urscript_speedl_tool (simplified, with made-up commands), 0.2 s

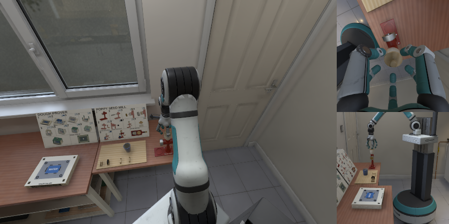R -9 742 637, 3 100 0, 90 -2 43, 64, tips 0 -40 147, 38 -12 146, 24 33 146, -24 33 146, -39 -13 147. Base. Camera 1731, 0 67 74, 100 0 0

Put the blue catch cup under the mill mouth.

speedl(in_tool([0.024, -0.110, -0.057, -0.58, -0.12, -0.78]), a=5)
rq_move(151)
set_thumb([0.000, 0.000, 0.000])
set_index([0.000, 0.000, 0.000])
set_middle([0.000, 0.000, 0.000])
set_ring([0.000, 0.000, 0.000])
set_little([0.000, 0.000, 0.000])
set_base([0.000, 0.000, 0.00])
